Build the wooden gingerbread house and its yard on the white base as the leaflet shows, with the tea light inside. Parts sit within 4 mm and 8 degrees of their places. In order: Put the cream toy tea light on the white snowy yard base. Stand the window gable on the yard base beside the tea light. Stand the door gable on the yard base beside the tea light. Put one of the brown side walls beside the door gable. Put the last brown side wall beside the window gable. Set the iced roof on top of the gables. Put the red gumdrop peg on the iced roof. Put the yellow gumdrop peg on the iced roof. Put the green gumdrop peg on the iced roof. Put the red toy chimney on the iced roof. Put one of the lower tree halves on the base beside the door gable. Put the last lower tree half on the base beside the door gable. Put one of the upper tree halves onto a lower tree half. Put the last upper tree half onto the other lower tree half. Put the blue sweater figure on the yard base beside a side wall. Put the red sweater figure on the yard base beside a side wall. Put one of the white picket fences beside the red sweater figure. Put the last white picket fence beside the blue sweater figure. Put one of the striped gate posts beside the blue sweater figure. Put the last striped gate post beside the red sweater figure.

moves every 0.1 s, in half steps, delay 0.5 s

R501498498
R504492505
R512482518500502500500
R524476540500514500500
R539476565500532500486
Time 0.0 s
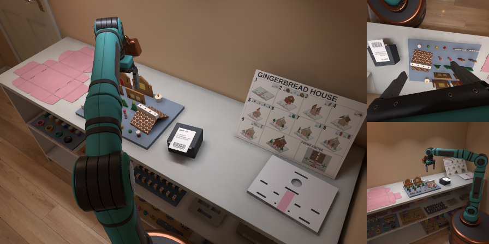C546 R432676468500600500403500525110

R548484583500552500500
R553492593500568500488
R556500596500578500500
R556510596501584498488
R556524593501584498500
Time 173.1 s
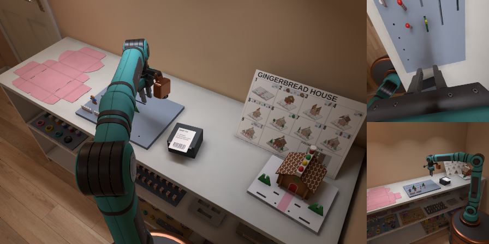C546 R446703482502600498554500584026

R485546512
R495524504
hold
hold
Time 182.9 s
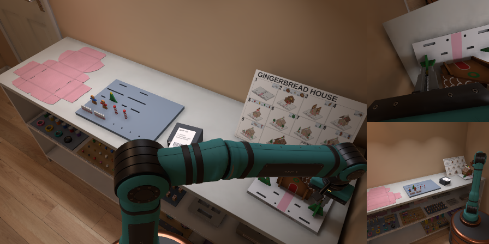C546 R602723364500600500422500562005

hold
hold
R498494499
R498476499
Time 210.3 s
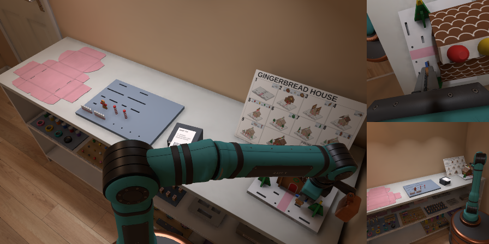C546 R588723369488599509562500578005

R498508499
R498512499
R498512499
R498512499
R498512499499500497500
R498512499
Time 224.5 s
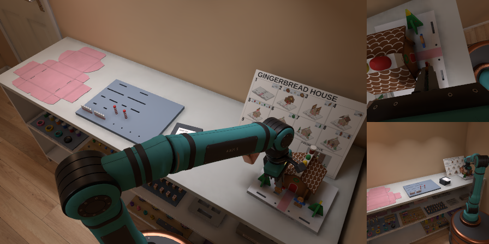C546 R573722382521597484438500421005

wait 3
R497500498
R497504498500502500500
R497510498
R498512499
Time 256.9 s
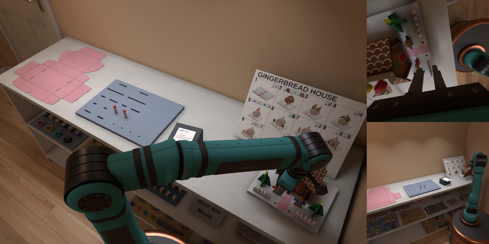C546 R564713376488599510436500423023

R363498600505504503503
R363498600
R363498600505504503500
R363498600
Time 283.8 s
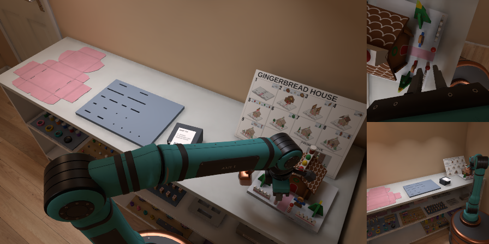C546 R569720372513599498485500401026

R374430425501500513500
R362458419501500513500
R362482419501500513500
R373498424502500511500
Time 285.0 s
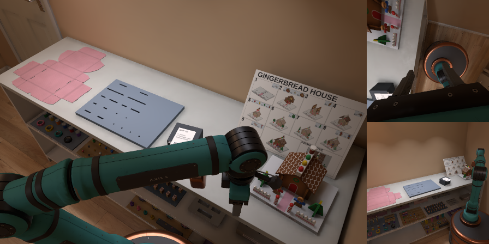C546 R527687347501600501485501401070

hold
hold
R501500498
hold
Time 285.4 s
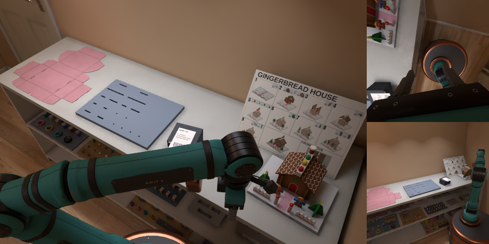C546 R525689346500600500485500401070

hold
R501500498
hold
hold
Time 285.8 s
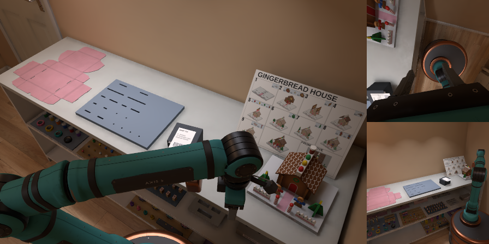C546 R525689346500600500485500401070

hold
hold
hold
hold
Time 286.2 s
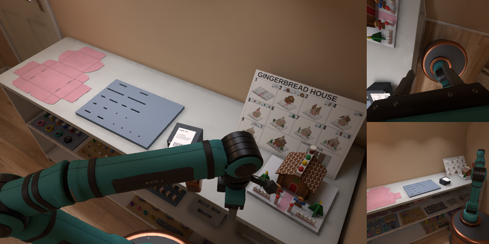C546 R525689346500600500485500401070

done
